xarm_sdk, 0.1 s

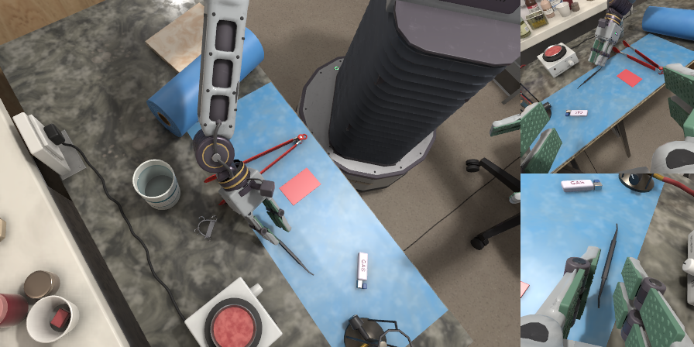R 689 -345 56, 41 65 -64, 84 -54 -1, 27. L 549 6 288, 23 -83 -50, -95 -30 6, 112. Camera 859 -396 847, -34 0 -94, -19 98 7
right.set_servo_cartesian([689.2, -344.8, 56.4, -179.1, -50.0, 56.7])
right.set_gripper_position(207)
left.set_servo_cartesian([548.6, 5.9, 287.6, 172.7, -59.5, -66.2])
left.set_gripper_position(850)

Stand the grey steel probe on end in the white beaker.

right.set_servo_cartesian([690.0, -343.3, 55.4, -179.1, -50.0, 56.7])
left.set_servo_cartesian([548.6, 5.8, 287.2, 172.8, -59.5, -66.3])
